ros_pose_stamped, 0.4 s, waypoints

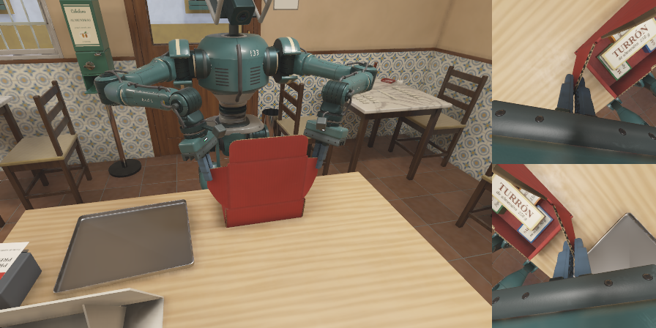R 545 -161 1042, 17 20 -97, 85 -53 4, 5. L 544 160 1042, 17 -19 -97, -82 -57 -3, 5. Base. Camera 1172 -192 1474, -83 18 -54, 20 98 1
right_pose: {position: {x: 0.5446, y: -0.1615, z: 1.0424}, orientation: {x: -0.867, y: -0.481, z: -0.121, w: 0.046}}
right_gripper: {position: 0.0045}
left_pose: {position: {x: 0.5439, y: 0.1602, z: 1.0418}, orientation: {x: 0.879, y: -0.460, z: 0.120, w: 0.045}}
left_gripper: {position: 0.0045}
base: {forward: 0.0000, left: 0.0000, turn_left: 0.000}

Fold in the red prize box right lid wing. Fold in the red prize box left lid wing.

right_pose: {position: {x: 0.5298, y: -0.1471, z: 1.0416}, orientation: {x: -0.945, y: -0.302, z: -0.122, w: 0.026}}
right_gripper: {position: 0.0065}
left_pose: {position: {x: 0.5290, y: 0.1447, z: 1.0410}, orientation: {x: 0.952, y: -0.281, z: 0.120, w: 0.027}}
left_gripper: {position: 0.0064}
